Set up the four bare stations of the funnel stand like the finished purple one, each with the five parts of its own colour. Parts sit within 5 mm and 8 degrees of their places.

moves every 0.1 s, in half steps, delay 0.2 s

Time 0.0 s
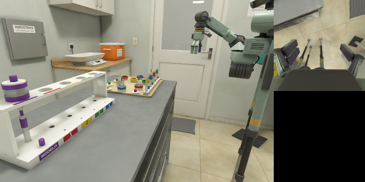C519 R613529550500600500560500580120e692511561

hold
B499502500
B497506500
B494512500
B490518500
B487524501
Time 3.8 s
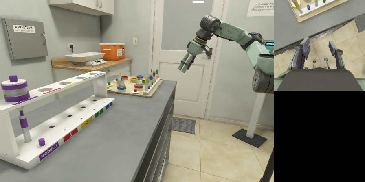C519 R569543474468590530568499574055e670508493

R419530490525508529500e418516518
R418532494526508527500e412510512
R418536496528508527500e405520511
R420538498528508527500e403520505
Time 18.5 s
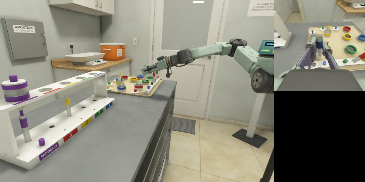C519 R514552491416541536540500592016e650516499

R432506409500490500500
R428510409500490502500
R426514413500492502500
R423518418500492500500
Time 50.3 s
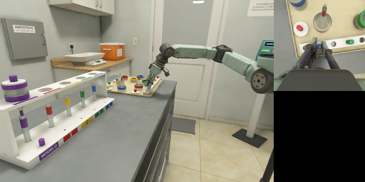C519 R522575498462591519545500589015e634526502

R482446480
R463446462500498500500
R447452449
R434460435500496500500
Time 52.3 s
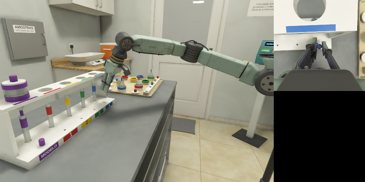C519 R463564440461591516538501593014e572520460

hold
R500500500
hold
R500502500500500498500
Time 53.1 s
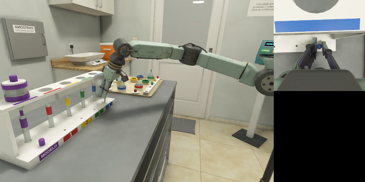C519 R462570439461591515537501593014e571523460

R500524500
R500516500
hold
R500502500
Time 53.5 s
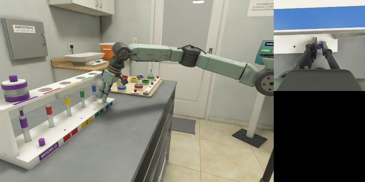C519 R462575439462591514537501593014e570525460

hold
hold
hold
hold
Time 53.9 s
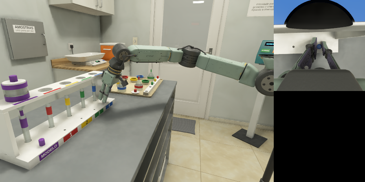C519 R462576439462591514537501593014e570526460

R500500500500500500521
hold
hold
hold
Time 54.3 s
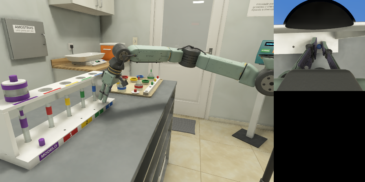C519 R462576439462591514537501593016e570526460

hold
hold
R502496498
R508478497
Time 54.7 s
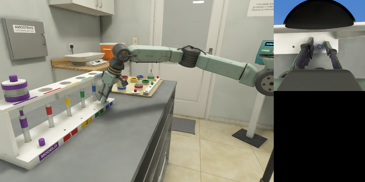C519 R462576439462591514537501593036e570526460

R518456500
R535442515
R549442535
R559450556500502500500
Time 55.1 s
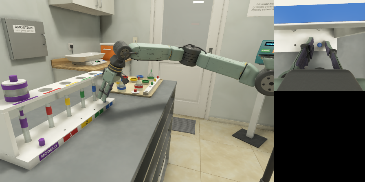C519 R463571439462591514537501593036e571523461

R566456571
R567464579500502498500
R566470583500504498500e567490559
R564476582
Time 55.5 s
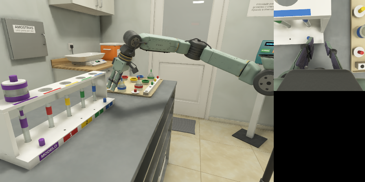C519 R475560449461591515538501592036e582517472

R566480585500502500500
R566482587500502500500
R564486584500502500500
R564492586500504498500
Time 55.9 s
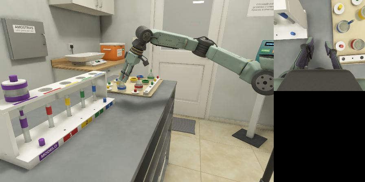C519 R491554468462591516540501592036e601514486

R566494589
R564496586500502500500
R564500588502504500500
R562506586
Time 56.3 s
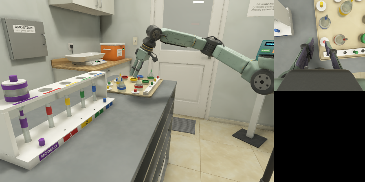C519 R503552484462591517541501591036e613514492

R564512586
R564518586500502500500
R560524582500504500500
R557536578
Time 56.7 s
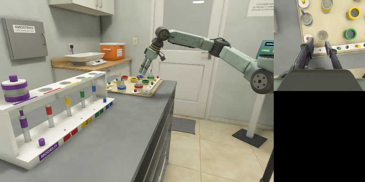C519 R516553502462591518543500590036e628517498

R548546567500502500500
R532546545
R518542524
R505524507
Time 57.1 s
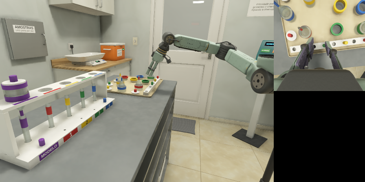C519 R528560518462591519544500590036e640522501

hold
hold
hold
R498520500500502500500
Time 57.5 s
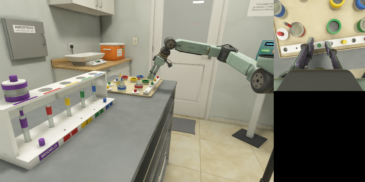C519 R530566522462591519545500589036e642525502

R498540500
R500548498
R500540500
R500524500
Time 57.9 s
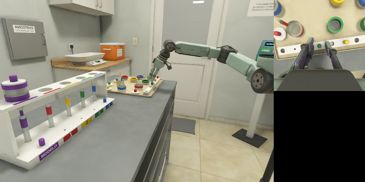C519 R530571521462591519545500589036e642527502

hold
hold
hold
R500500500500500500472
hold
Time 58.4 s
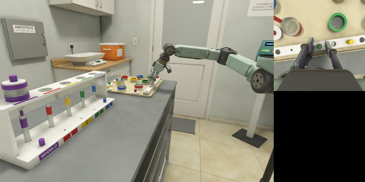C519 R530576521462591519546500589036e643530503

hold
hold
hold
hold
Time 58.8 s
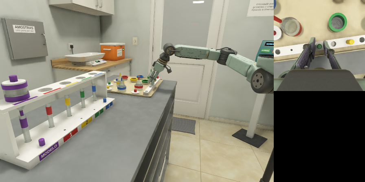C519 R530576521462591519546500589021e643530503

hold
hold
hold
hold
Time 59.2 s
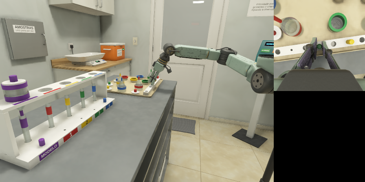C519 R530576521462591519546500589015e643530503

R500488500
R500468500
R496452496
R491442487
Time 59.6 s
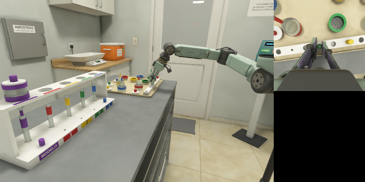C519 R530574522462591519546500589014e643529503

R479442470
R463446448500498498500
R447452427
R440460416500498500500
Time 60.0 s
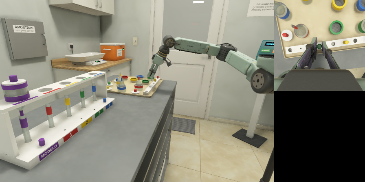C519 R527562517462591519545500589014e640524502

R436468414
R434474411500498502500
R434480409
R434484409500496500500
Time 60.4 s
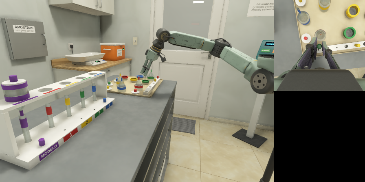C519 R514554500462591518544500590014e627517498

R432486409
R433490407500496502500
R433494407
R434498409500498502500
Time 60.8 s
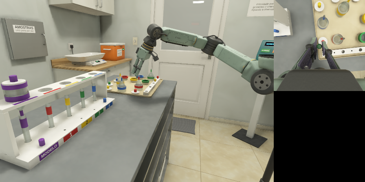C519 R500551481462591518542500591014e612513491

R433500407
R434504409500498500500
R435506407500496502500
R434510409
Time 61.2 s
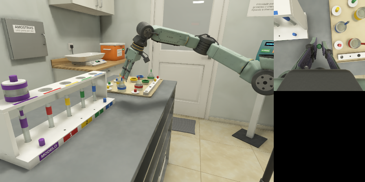C519 R486551461462591517541500591014e596511482

R434514411500498502500
R432520409500498500500
R434526409
R438530412500498502500
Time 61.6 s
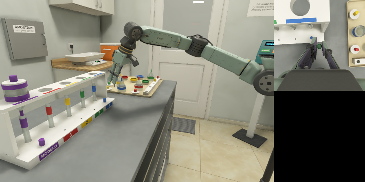C519 R472553442461591516540500592014e580513468

R440538416500496502500
R445546424
R455554441
R475552467
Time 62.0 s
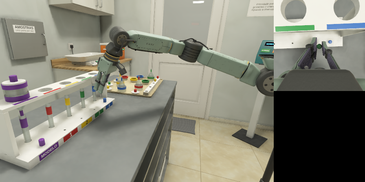C519 R459560424461591515538500593014e567518450

R489542487
hold
hold
hold
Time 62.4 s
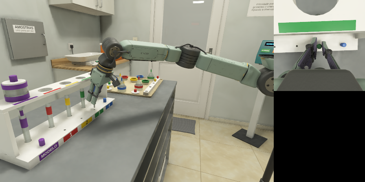C519 R454569418461591516538501593014e562524441

hold
R500504500498498500500
R498510500
R498518502
R500522500500500498500
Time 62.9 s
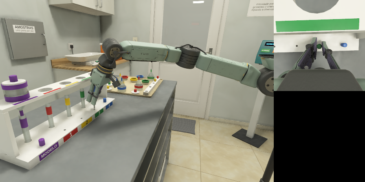C519 R454570417460591514537501593014e562524441

R500524500
R500522500
R500514500
hold
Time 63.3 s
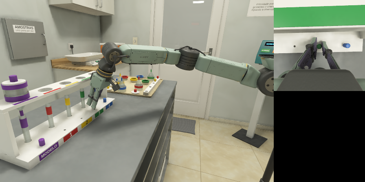C519 R454574418461591514537501593014e562526442

hold
R500500500500500500521
hold
hold
hold
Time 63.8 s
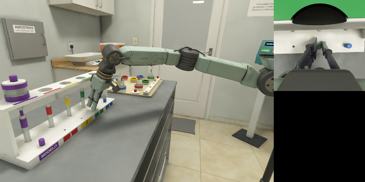C519 R454576417461591514537501593014e562527442

hold
hold
R502496500
R508480499
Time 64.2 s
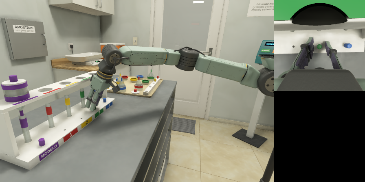C519 R454576417461591514537501593036e562527442

R518462498
R536454503
R551456515
R569468531500502500500e543474576
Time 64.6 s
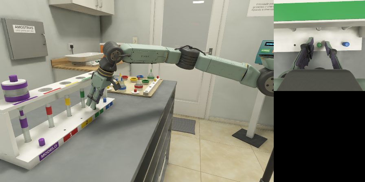C519 R456572417461591514537501593036e563524443

R582478544
R587490555
R585498558500502498500
R581510560
